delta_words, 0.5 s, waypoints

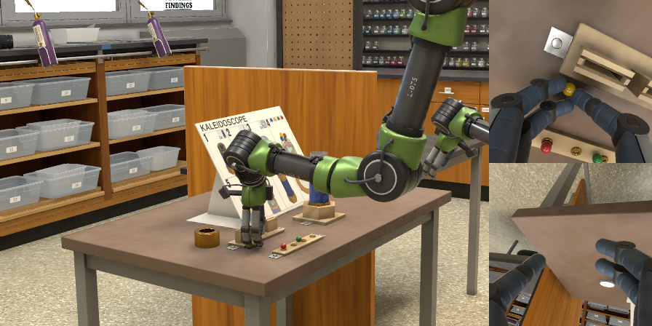R 534 437 2150, -17 84 52, -69 28 -67, 52, tips 0 -35 145, 12 34 146, -12 34 146. L 15 523 1756, 0 100 0, 31 0 95, 0, tips 0 10 145, 12 -13 148, -12 -3 144. Base. Camera 540, 0 19 98, 100 2 0

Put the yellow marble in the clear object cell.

R right 0 open 1t500500500i500501500m500500500 L up 36 tipaway 0 close 1t500492497i500512495m500500500 B500500500
